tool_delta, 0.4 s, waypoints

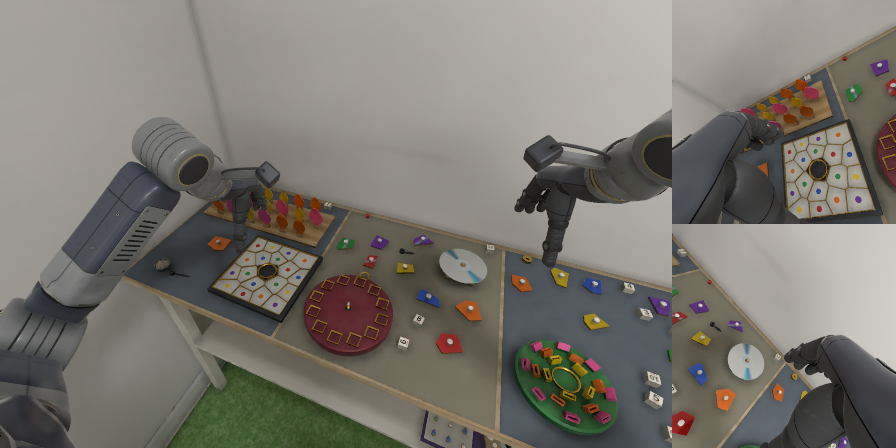R 300 323 356, 0 100 0, 14 0 99, 96, tips 15 -12 123, 21 106 124, 4 106 125, -13 107 122, -28 104 102. L -162 391 450, 0 100 0, -14 0 -99, 96, tips 15 12 123, 21 -106 124, 4 -106 125, -13 -107 122, -28 -104 102. Base. Camera 1443, 0 66 75, 100 1 0

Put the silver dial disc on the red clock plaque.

R497505504501500500500t500500500 L503495502499500500500
